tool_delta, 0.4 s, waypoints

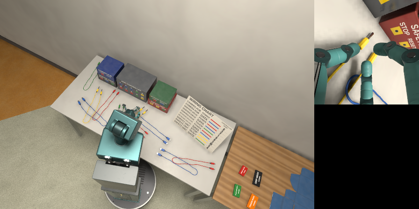R -46 1602 780, 54 56 63, 84 -41 -35, 25, tips 0 -21 153, 18 10 152, -18 10 153. Base. Camera 2449, 7 88 47, 100 -8 0

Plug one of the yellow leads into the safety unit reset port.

R503503535494497504501t500500500i500500500m500500500
